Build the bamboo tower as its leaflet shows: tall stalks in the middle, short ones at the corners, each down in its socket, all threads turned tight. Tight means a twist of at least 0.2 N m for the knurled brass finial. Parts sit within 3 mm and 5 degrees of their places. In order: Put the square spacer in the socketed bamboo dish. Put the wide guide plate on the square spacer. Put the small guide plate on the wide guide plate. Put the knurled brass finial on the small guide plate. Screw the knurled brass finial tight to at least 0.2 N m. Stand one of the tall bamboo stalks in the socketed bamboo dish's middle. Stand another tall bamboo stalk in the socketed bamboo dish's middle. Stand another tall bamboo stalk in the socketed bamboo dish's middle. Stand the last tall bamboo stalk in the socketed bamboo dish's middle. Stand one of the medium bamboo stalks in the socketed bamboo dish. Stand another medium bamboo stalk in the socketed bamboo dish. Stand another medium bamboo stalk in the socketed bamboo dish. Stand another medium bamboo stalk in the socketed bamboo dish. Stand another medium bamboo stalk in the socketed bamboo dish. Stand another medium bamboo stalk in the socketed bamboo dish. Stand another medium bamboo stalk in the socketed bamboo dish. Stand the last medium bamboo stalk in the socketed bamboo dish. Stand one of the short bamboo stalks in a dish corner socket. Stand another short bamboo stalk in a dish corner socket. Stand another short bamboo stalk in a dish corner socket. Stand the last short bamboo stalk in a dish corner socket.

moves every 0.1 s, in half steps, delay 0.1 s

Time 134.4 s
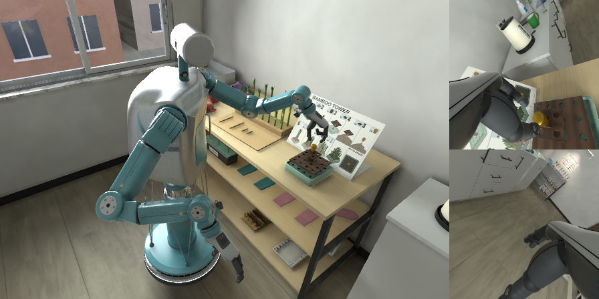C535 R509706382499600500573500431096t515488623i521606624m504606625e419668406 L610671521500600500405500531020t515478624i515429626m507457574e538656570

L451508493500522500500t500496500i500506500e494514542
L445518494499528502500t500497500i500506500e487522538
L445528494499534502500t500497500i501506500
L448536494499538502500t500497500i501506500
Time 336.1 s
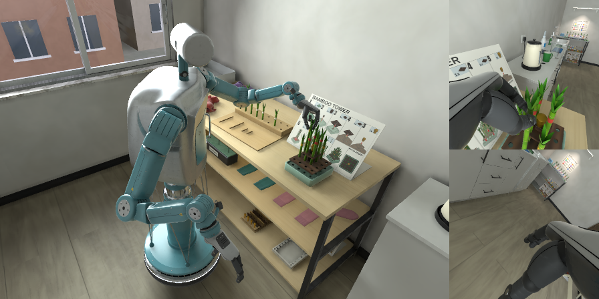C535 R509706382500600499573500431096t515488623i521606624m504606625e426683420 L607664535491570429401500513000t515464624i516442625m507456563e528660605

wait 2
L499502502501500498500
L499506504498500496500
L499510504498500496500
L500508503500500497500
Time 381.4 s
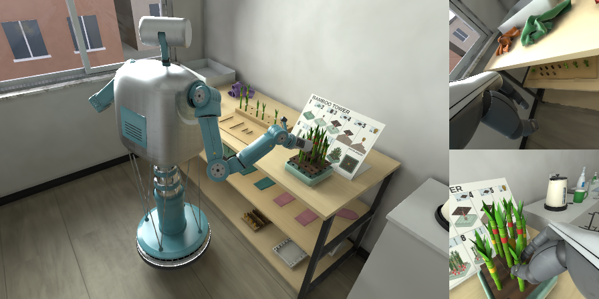C535 R597681515527571565592501461001t516535625i516556625m506546563e500680471 L380705682500600500494500400013t515473624i515433625m506457574e334670601

R500500500
Rt500512496i501490497
hold
hold
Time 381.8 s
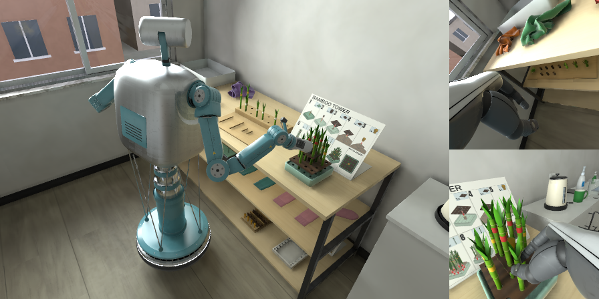C535 R597681515527571565592501461001t517535625i516556625m506546563e499680471 L380705682500600500494500400013t515473624i515433625m506457574e334670601

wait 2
Rt501510497
Rt500505499i501495499
Rt500499500i500501500
hold
Rt500499500i500502500
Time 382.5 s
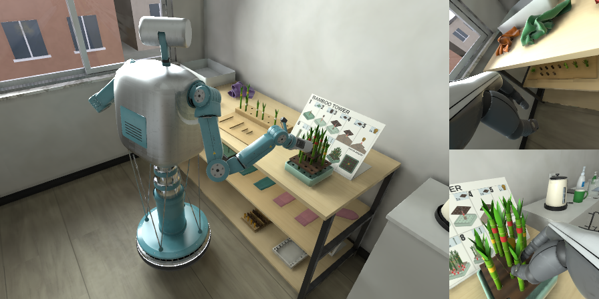C535 R597681515527571565592501461002t516534625i516557626m506546563e499680471 L380705682500600500494500400013t515473624i515433625m506457574e334670601

Rt500498500i500502500
Rt500496500i499504500
Rt500492499i499509499m500498504
Rt499495499i499507499m500499504
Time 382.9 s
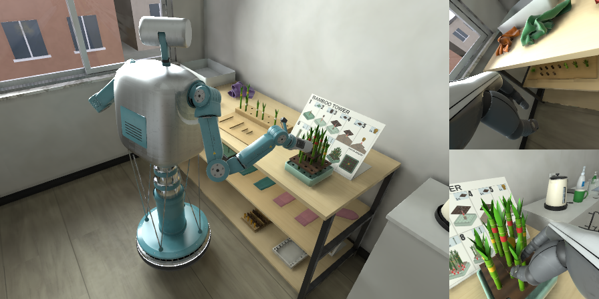C535 R597681515527571565592501461006t516532625i516560626m506546563e499680471 L380705682500600500494500400013t515473624i515433625m506457574e334670601

Rt499498500m500500505
Ri500501500m500500503
R496494492m500498505
R491484482
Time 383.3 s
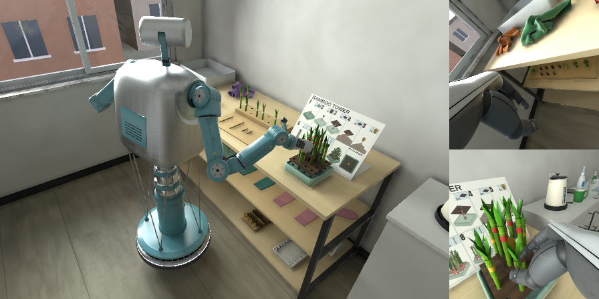C535 R597681515527571565592501461014t515527624i515567625m507545568e499680471 L380705682500600500494500400013t515473624i515433625m506457574e334670601

R482476472m500499504
R471472466501498498500
R456492487501492498500
R441524521500488500500m500501501
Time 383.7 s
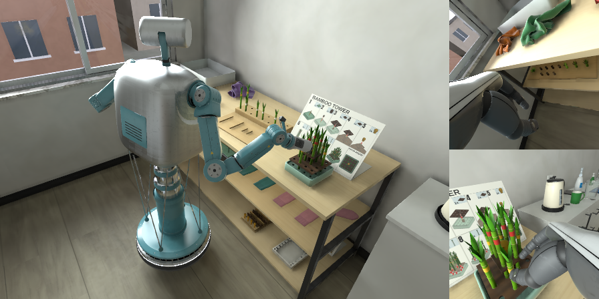C535 R593677509527571565592501461012t515527625i515567625m507542573e496678468 L380705682500600500494500400013t515473624i515433625m506457574e334670601

R444542558500484500500m500501501
R460544583500484500500
R481534598500484500500
R499520605500484500500
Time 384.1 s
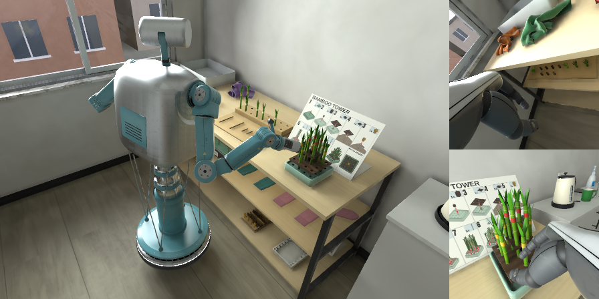C535 R582683519521571568596500470012t515527625i515567625m507543574e487682471 L380705682500600500494500400013t515473624i515433625m506457574e334670601

R506506609500482500500
R505496610500484500500
R500486609500484500500
R494480607500484500500
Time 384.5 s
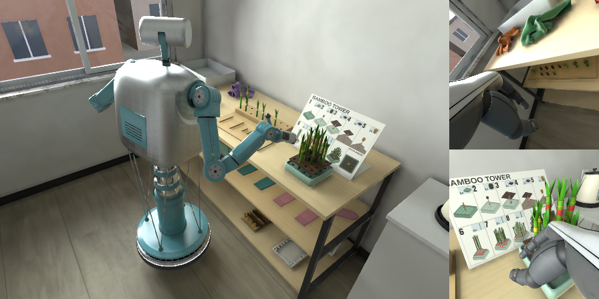C535 R582686542513571570598500482013t515527625i515567625m507543574e496686479 L380705682500600500494500400013t515473624i515433625m506457574e334670601

R490476606500484500500
R487474606500484500500
R486472605500484500500
R483470605502484501500
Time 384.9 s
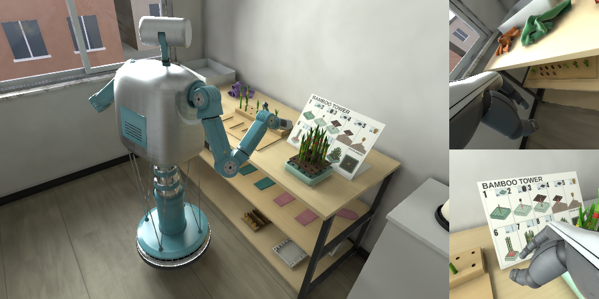C535 R579681565504571570600500494013t515527625i515567625m507543574e510688489 L380705682500600500494500400013t515473624i515433625m506457574e334670601

R481470604500484500500
R481472604500484500500
R479474604501482498500
R476476605503480500500
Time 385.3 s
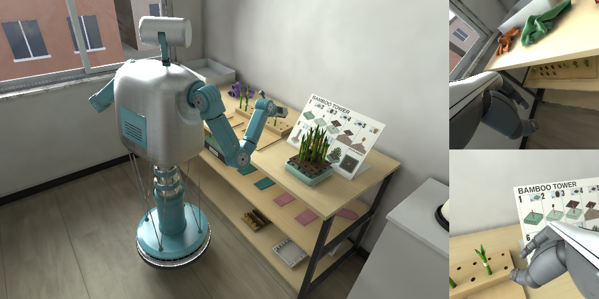C535 R575675588496571570600500505013t515527625i515567625m507543574e521687504 L380705682500600500494500400013t515473624i515433625m506457574e334670601

R473480605500480500500
R473480605500480500500
R472482606500480500500
R472484606501480498500
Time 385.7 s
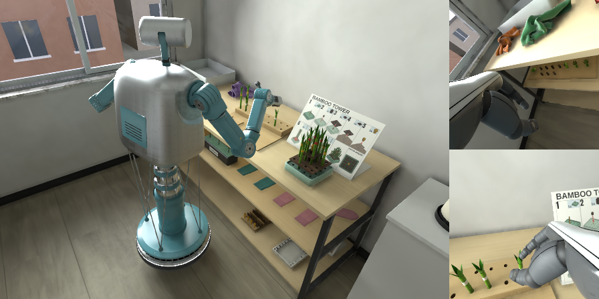C535 R569670610486571569598500519013t515527625i515567625m507543574e528684521 L380705682500600500494500400013t515473624i515433625m506457574e334670601

R472488606503480500500
R472492606502480501500
R472498606500480500500
R472502606501482498500
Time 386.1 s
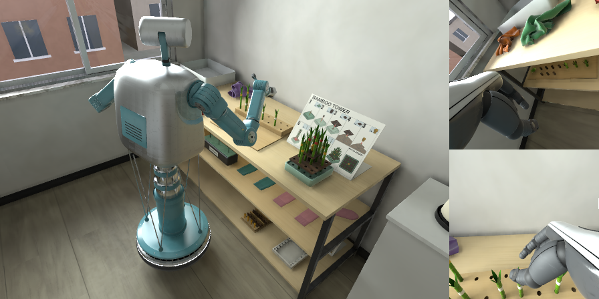C535 R562668633476571566594500534013t515527625i515567625m507543574e530679538 L380705682500600500494500400013t515473624i515433625m506457574e334670601

R470508605503484500500e500466562
R469510607503484500500e513454553
R470516602502486501500e523446548
R471520595500488500500e520444545
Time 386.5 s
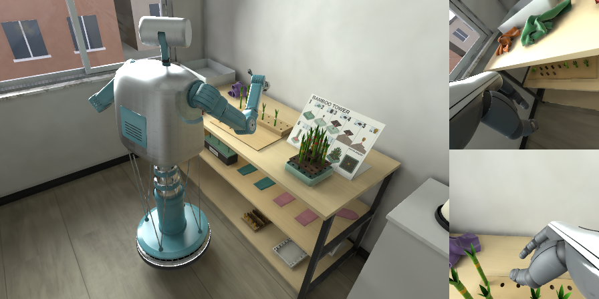C535 R555669655468571563589500546013t515527625i515567625m507543574e531671552 L380705682500600500494500400013t515473624i515433625m506457574e334670601

R475524580500490500500e511450540
R478524565503492500500e495466537
R481524544
R484520528
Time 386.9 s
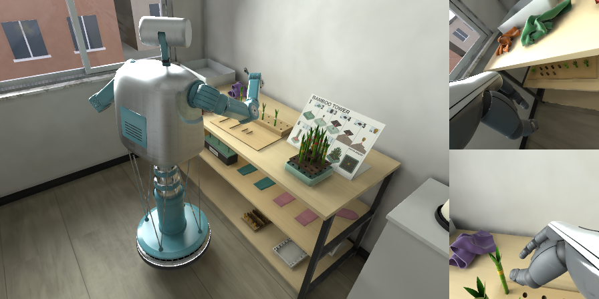C535 R549673673463571560585499553013t515527625i515567625m507543574e533661562 L380705682500600500494500400013t515473624i515433625m506457574e334670601

R493512515
hold
R500502500
hold
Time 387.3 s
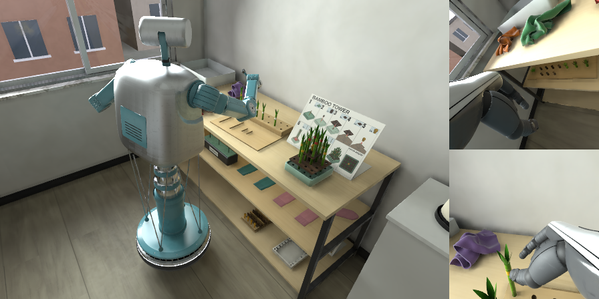C535 R547676677463571560585499553013t515527625i515567625m507543574e530660565 L380705682500600500494500400013t515473624i515433625m506457574e334670601

hold
R495510509
R489524522
R484528528
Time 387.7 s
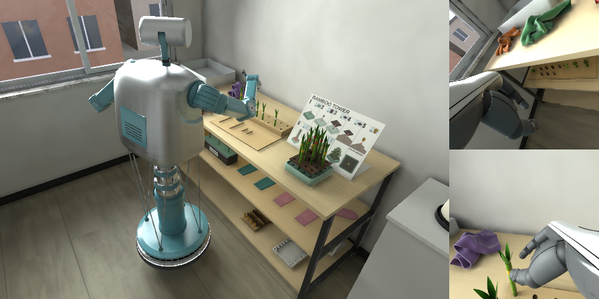C535 R547678678463571560585499553013t515527625i515567625m507543574e530660565 L380705682500600500494500400013t515473624i515433625m506457574e334670601

R487526525
R492516516
hold
hold
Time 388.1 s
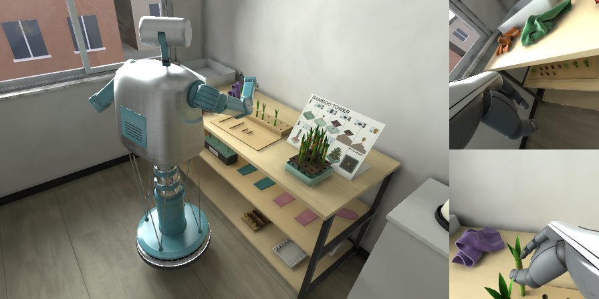C535 R544682682463571560585499553013t515527625i515567625m507543574e526659569 L380705682500600500494500400013t515473624i515433625m506457574e334670601

Rt500502500
Rt500506500i500495500
hold
Rt500505500i500495500
Rt500505500i501495500
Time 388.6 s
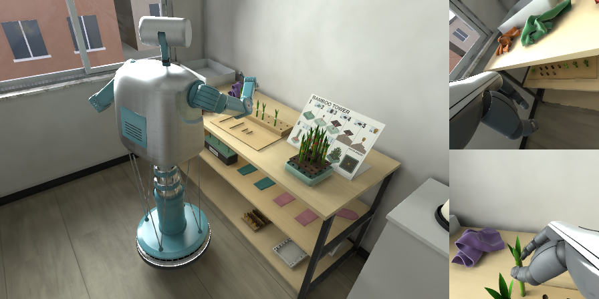C535 R544682682463571560585499553006t515532625i515563625m507543574e526659569 L380705682500600500494500400013t515473624i515433625m506457574e334670601

Rt500505500i501495500
Rt500505500i501495500
Rt500502499i500498499
Rt500506498i500494498m500500499
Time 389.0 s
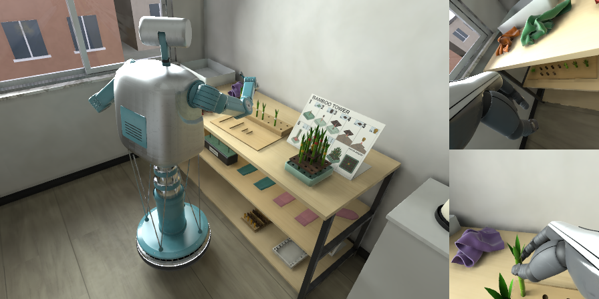C535 R544682682463571560585499553001t515536625i516559626m507543574e526659569 L380705682500600500494500400013t515473624i515433625m506457574e334670601

Rt500510496i501490496m500500497
Rt501511496i502489496
Rt501511496i502489496m500500497
Rm500500497
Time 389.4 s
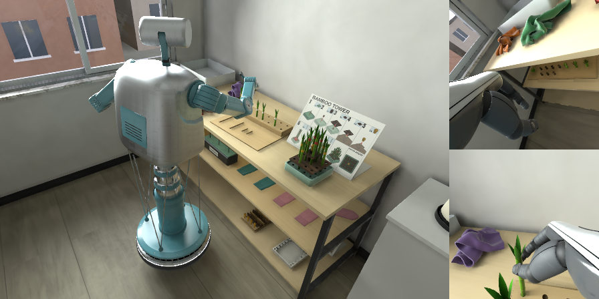C535 R544682682463571560585499553000t515537624i516558625m507544571e526659569 L380705682500600500494500400013t515473624i515433625m506457574e334670601

Rm500500497
Rm500500497
hold
Rm500500497
R500490500
R501474498m500500497
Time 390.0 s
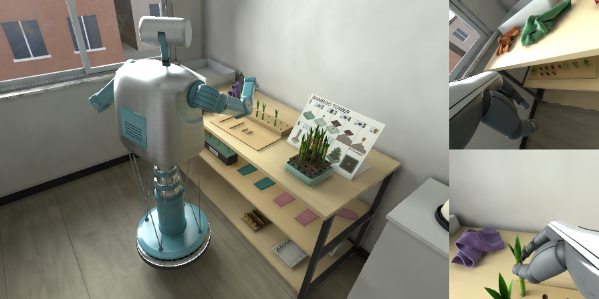C535 R544682682463571560585499553000t515537624i516558625m507544567e526659569 L380705682500600500494500400013t515473624i515433625m506457574e334670601

R501452498
R501436496
R513434472t502511497m500501498
R529444436500502500500
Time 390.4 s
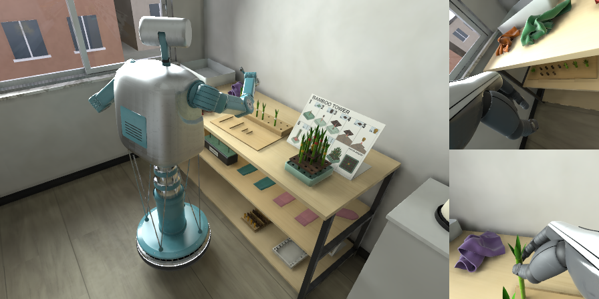C535 R545673682463571560585499553000t515537624i516558625m507544564e528657570 L380705682500600500494500400013t515473624i515433625m506457574e334670601

R532462407499504502500e551526428
R523478394499504502500
R502490388500504500500
R482496387500504500500
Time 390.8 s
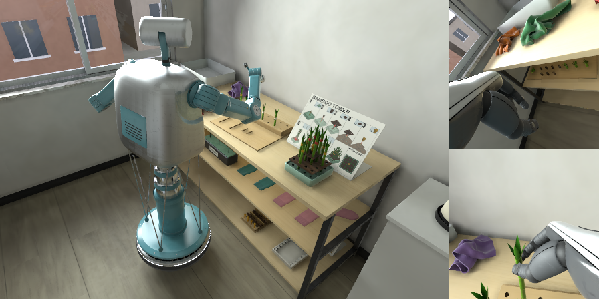C535 R550664665465571561586499551000t515537624i516558625m507545563e537661557 L380705682500600500494500400013t515473624i515433625m506457574e334670601

R481498385499504502500
R491500386499504502500
R505502384499506502500
R518500385499506502500
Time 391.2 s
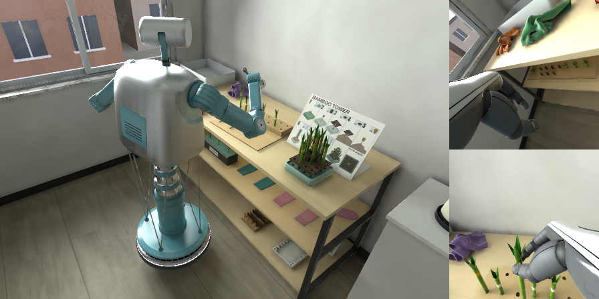C535 R548663644467570563588499548000t515537624i516558625m507545563e541670537 L380705682500600500494500400013t515473624i515433625m506457574e334670601

R526500387499504502500e518494388
R532500389500504500500
R538500388500506500500
R539500390499506502500
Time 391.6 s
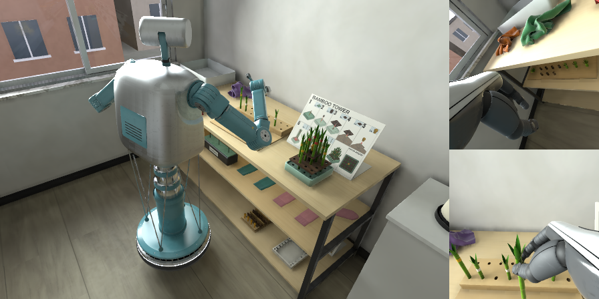C535 R553663617470570565590499543000t515537624i516558625m507545563e544670513 L380705682500600500494500400013t515473624i515433625m506457574e334670601

R541502391499506502500
R541502391498506499500
R539500390498506499500
R538498391e449490411
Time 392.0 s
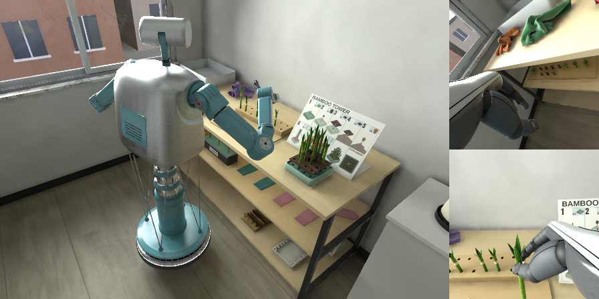C535 R562663594473571566592499539000t515537624i516558625m507545563e542664488 L380705682500600500494500400013t515473624i515433625m506457574e334670601

R535500392499506502500
R531500388499508502500
R528500385500506500500
R526500384500506500500
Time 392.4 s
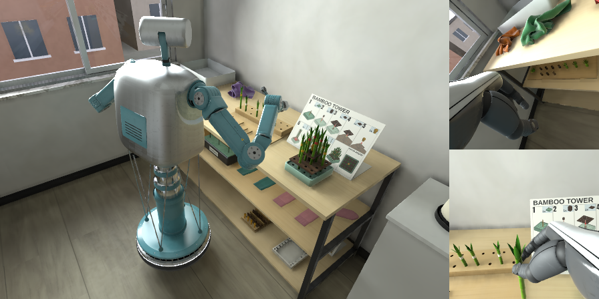C535 R569662574476571567594499535000t515537624i516558625m507545563e530664472 L380705682500600500494500400013t515473624i515433625m506457574e334670601

R523500384499506502500
R523500384497506500500
R525500385498506499500
R529500386500506500500
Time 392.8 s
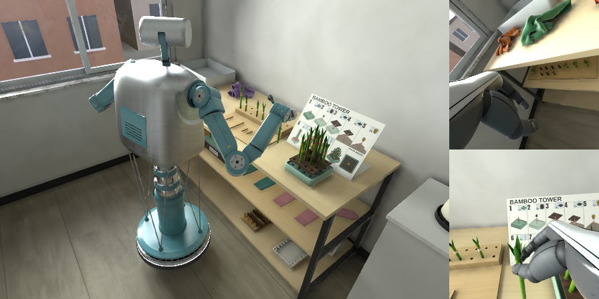C535 R575662546479571567595499531000t515537624i516558625m507545563e516668465 L380705682500600500494500400013t515473624i515433625m506457574e334670601

R533500387
R538500388499504502500
R545500392499506502500
R553498398499506502500
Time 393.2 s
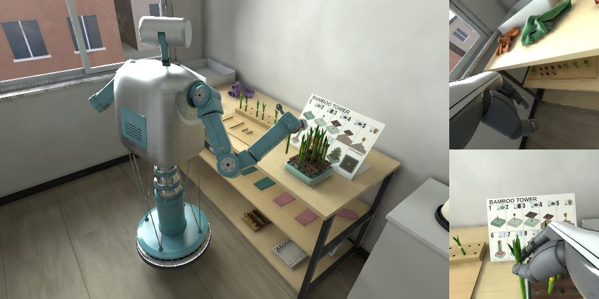C535 R582661523482571568596498528000t515537624i516558625m507545563e511668462 L380705682500600500494500400013t515473624i515433625m506457574e334670601

R567492416500504500500
R582486435500504500500
R574494467500506500500
R547510500
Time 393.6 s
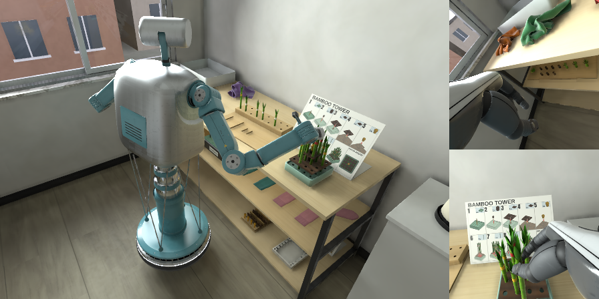C535 R597659505484570569597499525000t515537624i516558625m507545563e518662461 L380705682500600500494500400013t515473624i515433625m506457574e334670601

R520520519
R504520524498502499500
R498514519
hold
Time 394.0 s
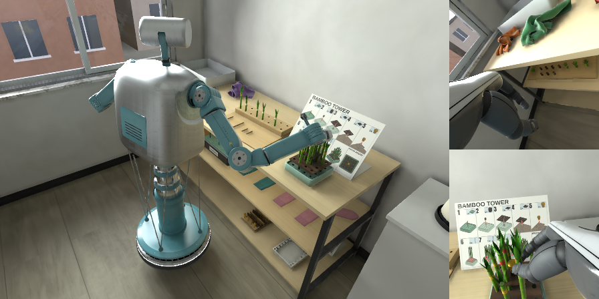C535 R603662507485571569597499523000t515537624i516558625m507545563e522661463 L380705682500600500494500400013t515473624i515433625m506457574e334670601

hold
hold
R500502500
R500506500
R500508500
